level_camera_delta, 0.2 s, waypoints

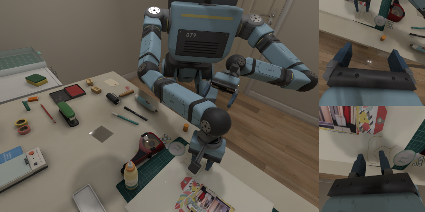R 166 453 299, 1 100 -2, -92 1 39, 36. L 256 357 525, -46 61 -64, -81 0 59, 94. Camera 493, 4 61 79, 100 -6 0

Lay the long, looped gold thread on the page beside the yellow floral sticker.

R497475512489500498540 L500500500
